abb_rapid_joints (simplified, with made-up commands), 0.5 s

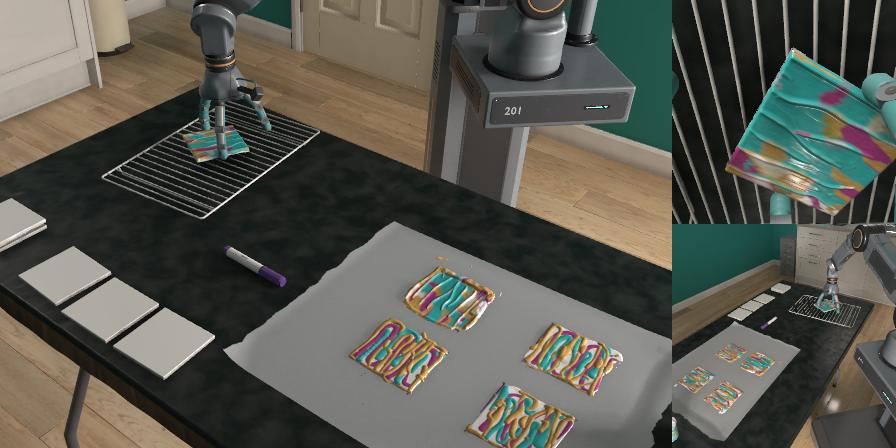R joints 88 63 71 -16 57 -30, 75 -610 56, -1 4 -100, 30 -95 -4, 128, tips 0 -82 147, 60 31 151, -59 31 151. Torso joints 526. Camera 1498 -569 839, -81 10 -58, 12 99 2
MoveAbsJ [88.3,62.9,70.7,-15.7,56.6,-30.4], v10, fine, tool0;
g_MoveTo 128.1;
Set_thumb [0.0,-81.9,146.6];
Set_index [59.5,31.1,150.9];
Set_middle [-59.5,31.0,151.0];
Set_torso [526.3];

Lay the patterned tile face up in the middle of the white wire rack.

MoveAbsJ [88.7,64.3,69.6,-15.6,55.8,-30.5], v30, fine, tool0;
g_MoveTo 113.1;
Set_thumb [0.0,-81.8,146.7];
Set_index [44.9,28.6,152.9];
Set_middle [-44.9,28.5,152.9];
